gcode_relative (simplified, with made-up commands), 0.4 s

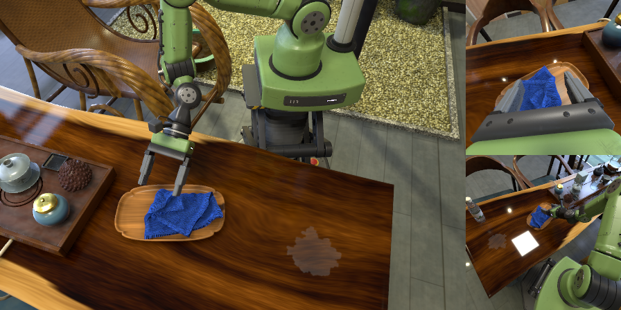R 355 -375 104, 76 -34 -56, -41 -91 0, 80. Camera 805 -226 809, -60 4 -80, 6 100 0

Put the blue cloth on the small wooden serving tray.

G91 G1 X-28.5 Y13.6 Z44.9
